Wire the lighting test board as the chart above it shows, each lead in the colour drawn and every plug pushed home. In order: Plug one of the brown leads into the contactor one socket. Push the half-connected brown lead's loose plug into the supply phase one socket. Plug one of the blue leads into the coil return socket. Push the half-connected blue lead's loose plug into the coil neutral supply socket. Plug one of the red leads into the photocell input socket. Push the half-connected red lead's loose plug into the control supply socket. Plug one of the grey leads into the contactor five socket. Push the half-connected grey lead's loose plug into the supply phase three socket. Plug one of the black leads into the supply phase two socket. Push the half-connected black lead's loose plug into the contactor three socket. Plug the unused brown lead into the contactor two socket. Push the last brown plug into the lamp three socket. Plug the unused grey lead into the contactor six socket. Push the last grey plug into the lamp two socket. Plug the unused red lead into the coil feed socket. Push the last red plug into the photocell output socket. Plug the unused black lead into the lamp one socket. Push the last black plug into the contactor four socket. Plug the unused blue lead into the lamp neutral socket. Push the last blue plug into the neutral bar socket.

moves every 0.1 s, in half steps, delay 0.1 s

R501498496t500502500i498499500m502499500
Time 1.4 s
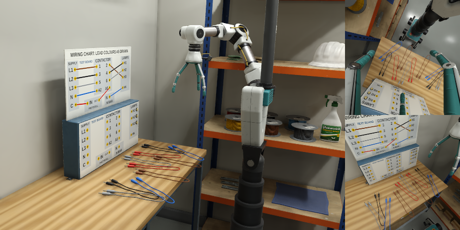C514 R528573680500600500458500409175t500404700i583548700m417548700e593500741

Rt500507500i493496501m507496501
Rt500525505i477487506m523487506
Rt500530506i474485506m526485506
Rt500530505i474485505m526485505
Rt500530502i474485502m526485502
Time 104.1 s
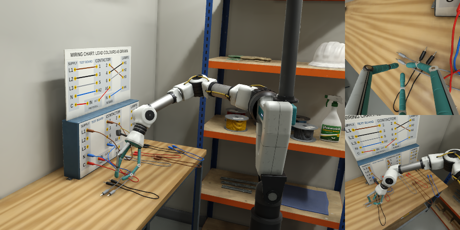C514 R450653584468582453541557571027t500480699i517510700m483510700e537566674

R502502490498496499500
hold
R501500496
hold
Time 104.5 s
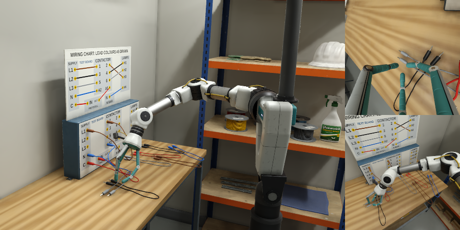C514 R450655582472582450539557572027t500480699i517510700m483510700e536569673

hold
hold
R489514483500504500500
R477530470500506500500
R471544462500506500500
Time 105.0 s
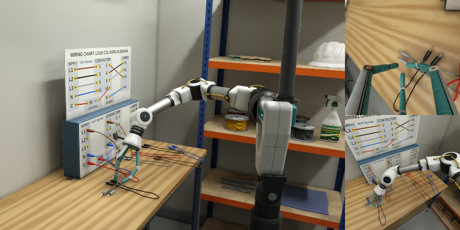C514 R449655582472582450540558572027t500480699i517510700m483510700e535569673

R473546464500506500500
R483544477
R492538486
R498526495
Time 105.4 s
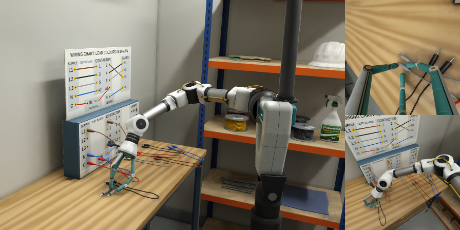C514 R445663577471582451542557570027t500480699i517510700m483510700e530573667

R501514496
Ri501502500
hold
Ri501504500
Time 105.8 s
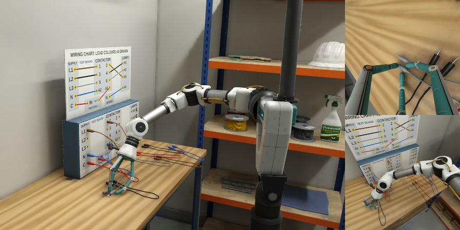C514 R444666577470582451542558570025t500480699i517507699m483508699e529575667

Ri501504501m499504501
Ri501505501m499505501
hold
Ri476488490m524488490
Rm524488490
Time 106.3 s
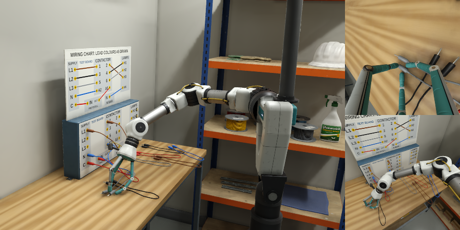C514 R444666576470582451542558570025t500480699i517508698m483508699e529575667

hold
Ri484498494m517498494
Ri484501495m517501495
hold
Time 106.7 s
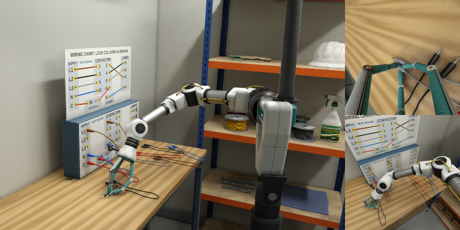C514 R444667576470582451542557570014t500479699i510500695m490500696e529575666

Rt500500501
hold
hold
hold
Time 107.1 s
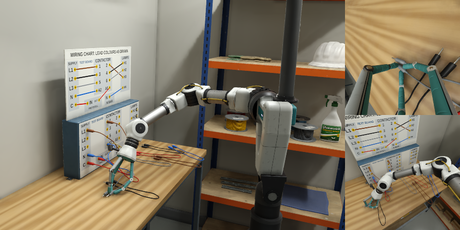C514 R444667576470582451542558570014t500479700i510502696m490502696e529575666

R511472498
R526450499500502500500
R552440510500514500500e534438536
R578448524500528500500
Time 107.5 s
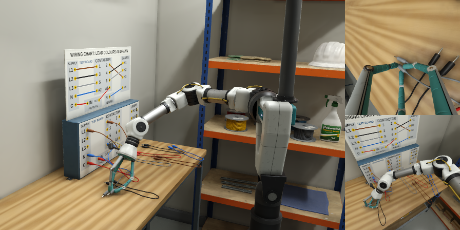C514 R445664576470582451542558570015t500479700i510502696m490502696e530573668

R601458539500540500500
R614464548501546498500e578434561
R612466556499546497500e588460562
R602466565497546497500e598476564
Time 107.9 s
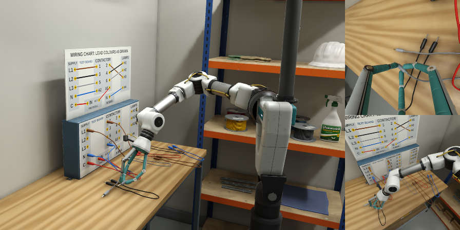C514 R461656584460582458556558559015t500479700i510502696m490502696e542558678

R584462584494544493500
R571458603491540490500
R560454616487540489500
R553454624483538489500
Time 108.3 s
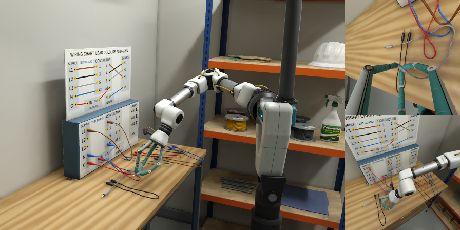C514 R474650599453581466570558542015t500479700i510502696m490502696e562558689

R543456627482540491500
R534458629480540491500
R513466633479542492500
R492476633479542492500
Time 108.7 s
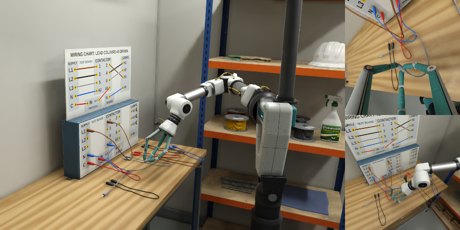C514 R480643617451581468579557522015t500479700i510502696m490502696e582563695

R467488631479542494500
R448498626480544497500
R431502619479544499500
R417502610479544499500e479492499
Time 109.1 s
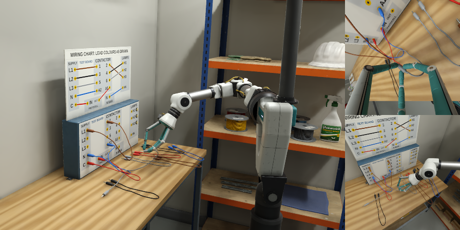C514 R476641639446579470583555495015t500479700i510502696m490502696e594568697

R402494592478544501500
R389484570480542503500
R382472538482542504500
R378460508481542506500
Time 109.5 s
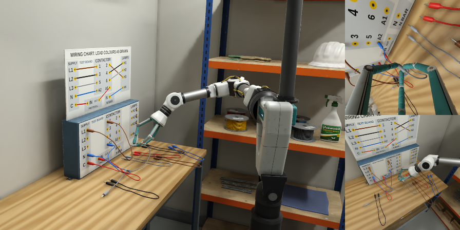C514 R460641656440576474579552469015t500479700i510502696m490502696e588567697

R390458487483536505500
R407464481487530506500
R435476487e443482481
R460486494497510503500
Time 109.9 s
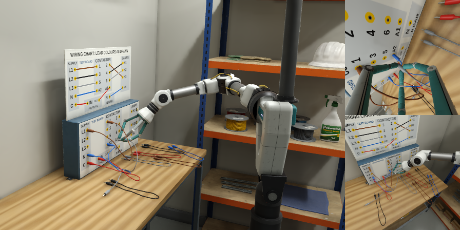C514 R439634657433572480569550447015t500479700i510502696m490502696e571562693

R479494499
R489496500
R496496501
R498496499
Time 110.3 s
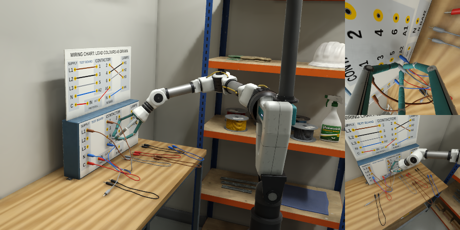C514 R435634657432571482567549445015t500479700i510502696m490502696e569561692

hold
hold
hold
R497498497501508503500
R490496498502512507500
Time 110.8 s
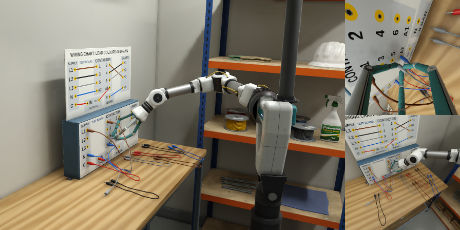C514 R435633657432571482567550444015t500479700i510502696m490502696e568561692

R485496499502512507500
R485494501
R487494502
R488494504
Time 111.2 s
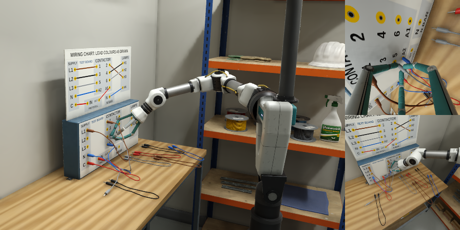C514 R432633658429569486562552441015t500479700i510502696m490502696e566560691

R488494504
R488492504
R490494503
hold
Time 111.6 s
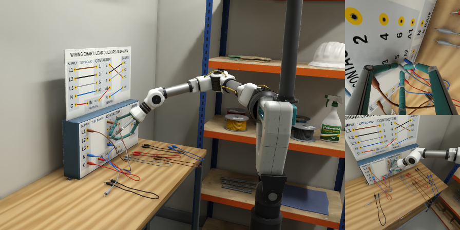C514 R430633659429569486562552441016t500479700i510505696m490505697e565560691

R496496501
hold
hold
hold
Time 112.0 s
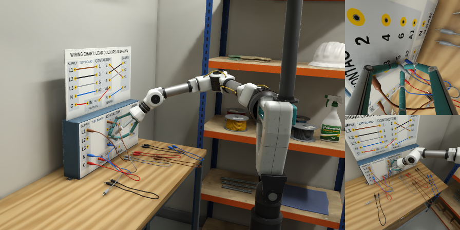C514 R429633659429569486562552441016t500479700i510505696m490505697e565560690

hold
R503498497t500499499i510507504m489507503
R506498496i512508504m487508503
R509500493i513508504m487508503
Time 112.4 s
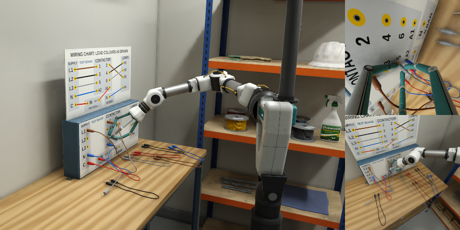C514 R429633659429569486562552441021t500479700i513508698m487508698e565560690

R514500490i505502501m495502501
R517500489501498498500i499499500m502499500
R517500489501494498500i497498499
R517500487499490496500i497498499
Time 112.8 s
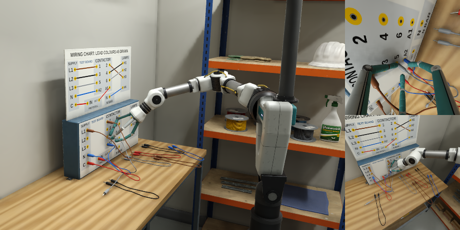C514 R431633658429569486562552441034t500478699i521512700m479512700e566560691

R519502488498488495500m501499500
hold
hold
hold
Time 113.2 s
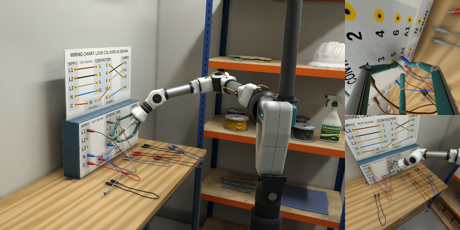C514 R434634657432571482566550444031t500478699i519511699m481511700e567561692

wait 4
R502498494t500501500
hold
hold
R504496495
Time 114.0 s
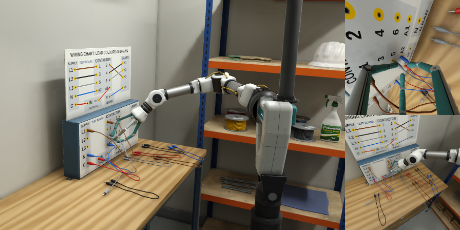C514 R434634657432571481567550444031t500478699i519511699m481511700e567562692

hold
hold
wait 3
Ri483490497m517490497
hold
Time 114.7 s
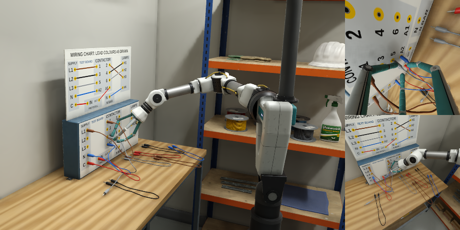C514 R434634656432571481567550445030t500478699i519511699m481511700e568562692

Ri484491497m516491497
Rm507496498
hold
hold
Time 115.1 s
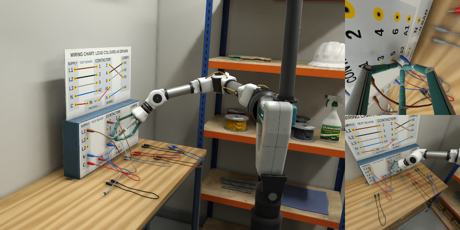C514 R434634656432571481567550445011t500478700i506503698m493503698e568562692

hold
hold
hold
hold
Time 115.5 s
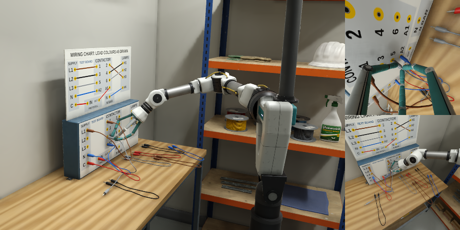C514 R434634656432571481567550445011t500478699i506503698m493503698e568562692

R492496499
R484496503
R476496506t500501500
R473496509
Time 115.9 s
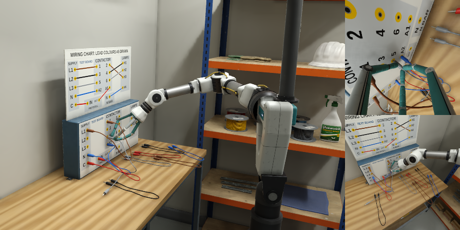C514 R433634657432571481567549445012t500479699i506506698m494506698e566562691

R476496508
Ri490488495m510489495
Ri486479492m516481492
Ri487475491m515477491
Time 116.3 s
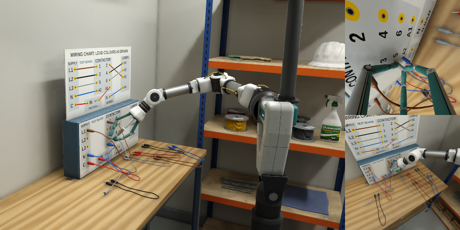C514 R432634657433571481568549445014t500479699i505508698m494508698e565562691

Ri488472489m515475489
Ri486474488m517477488
Ri485476487m518479488
R485494505
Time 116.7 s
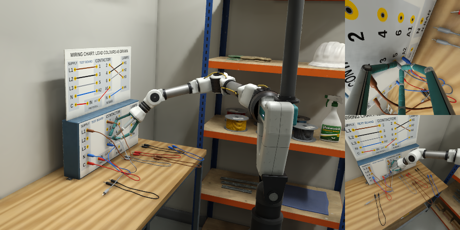C514 R432634657433571481567549445010t500475700i505500697m495500697e565562691

hold
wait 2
R488494504t500507499i516513503m485513503
R492494504t500508499i518515504m482515503
R500496500t500508499i520515504m480515503
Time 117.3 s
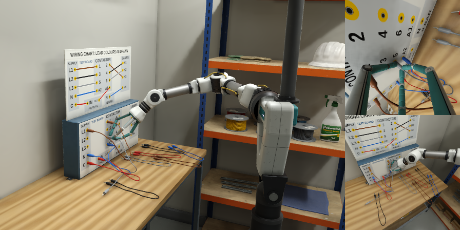C514 R430633658432570481566550444021t500481699i514508698m486508699e565562691

R515498493t500503500i507506501m492506501
R523496489i498498499m502498500
R526490493501498498500t500502500i494496499m505496500
R547480500505490498500t500501500m505496500
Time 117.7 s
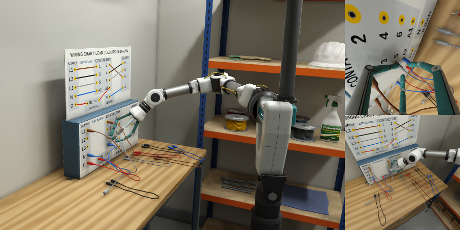C514 R432633658432571481567550444031t500482699i521513699m480513700e566562691

R571468511507480498500i498498500
R594458522510470497500t500498500m501499500
R607452527511462498500
R615452517514456497500t500498500
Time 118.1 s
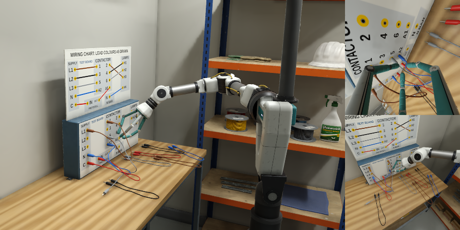C514 R445628661436573476574551457026t500481699i518510699m483510700e579564695

R615454500516454497500t500499500
R606458466515454499500
R591462438515454499500
R570470408515454499500
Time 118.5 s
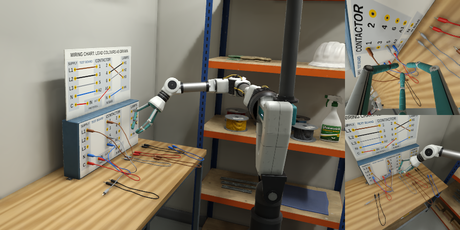C514 R461622659442575468582553478027t500480699i518510699m483510700e590566697

R551478391515454501500
R534486378515454501500
R519492373514454503500
R503500371514454503500e438472490
